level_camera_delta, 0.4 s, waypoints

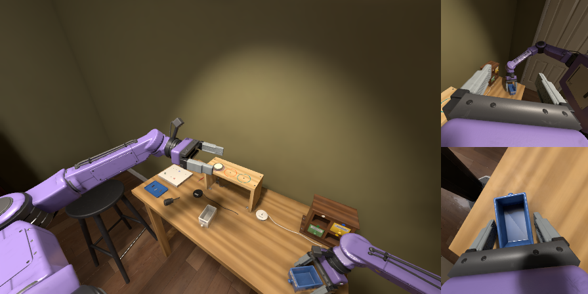R 307 677 230, -54 84 -6, -10 0 99, 78. L -17 253 374, 95 12 -29, -29 0 -96, 94. Base. Camera 1521, 0 49 87, 100 0 0

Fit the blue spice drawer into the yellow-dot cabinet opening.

R481497499506500436500 L499500500 B500500500
